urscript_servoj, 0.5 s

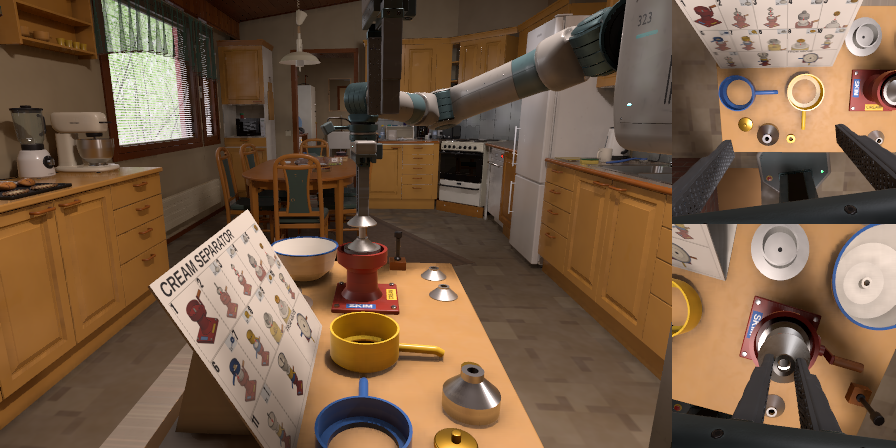R joints 58 57 -62 109 -106 95 -133, 551 -361 229, 0 0 -100, 0 -100 0, 27. L joints 100 15 -83 96 -79 99 -97, 565 -9 463, 0 0 -100, 0 -100 0, 128. Torso joints 815. Base. Camera 674 667 449, -6 -97 -24, -100 6 -1
servoj([1.0093, 1.0027, -1.0824, 1.9101, -1.8480, 1.6610, -2.3171]) # right
rq_move(202) # right
servoj([1.7460, 0.2600, -1.4442, 1.6789, -1.3844, 1.7212, -1.6981]) # left
rq_move(0) # left
set_torso([0.815])
set_base([0.000, 0.000, 0.0000])

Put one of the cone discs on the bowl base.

servoj([0.9961, 1.0017, -1.0875, 1.9085, -1.8598, 1.6474, -2.3173]) # right
rq_move(255) # right
set_base([0.000, 0.000, 0.0001])
